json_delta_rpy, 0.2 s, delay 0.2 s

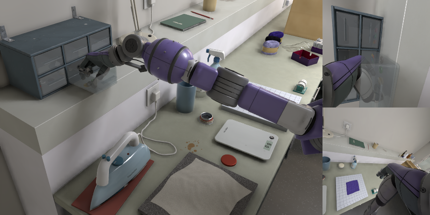R 420 9 543, 0 0 -100, 100 0 0, 96, tips 15 -12 123, 21 106 124, 4 106 125, -13 107 122. L 403 864 294, -30 68 -67, -89 -45 -7, 16, tips 17 -25 106, 17 -69 107, 6 -44 74, -10 -40 66. Camera -454 780 773, 81 -17 -57, -18 -98 3

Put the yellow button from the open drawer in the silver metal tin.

{"left": {"position": {"x": 0.2, "y": -0.6, "z": -1.5}}}
